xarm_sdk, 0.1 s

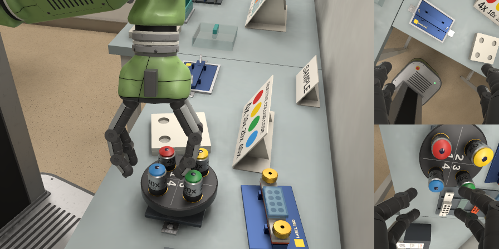R 595 -135 116, 16 -32 -93, 90 44 1, 60, tips 19 -36 147, 18 40 147, -18 35 147, -18 -35 147. L 327 199 222, 22 0 -98, 69 -71 15, 126, tips 18 74 147, 18 -74 147, -18 -74 147, -18 74 147. Camera 827 -467 481, -39 70 -60, 87 49 2
right.set_servo_cartesian([595.2, -134.7, 116.4, 179.5, 20.8, 116.1])
right.set_gripper_position(403)
right.move_thumb(18.5, -35.6, 146.6)
right.move_index(18.4, 40.2, 147.4)
right.move_middle(-18.4, 35.2, 146.7)
right.move_ring(-18.4, -35.2, 147.0)
left.set_servo_cartesian([326.6, 199.2, 221.9, 171.2, -8.8, 45.4])
left.set_gripper_position(850)
left.move_thumb(18.4, 74.0, 146.6)
left.move_index(18.4, -74.1, 146.5)
left.move_middle(-18.4, -74.1, 146.5)
left.move_ring(-18.4, 74.1, 146.5)

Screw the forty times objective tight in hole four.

right.set_servo_cartesian([593.8, -137.6, 150.2, 173.8, 19.9, 119.2])
right.set_gripper_position(391)
right.move_thumb(18.5, -35.9, 146.9)
right.move_index(18.4, 37.4, 146.8)
right.move_middle(-18.4, 35.0, 146.8)
right.move_ring(-18.4, -34.8, 146.9)
left.set_servo_cartesian([326.2, 199.1, 221.9, 171.2, -8.9, 45.4])
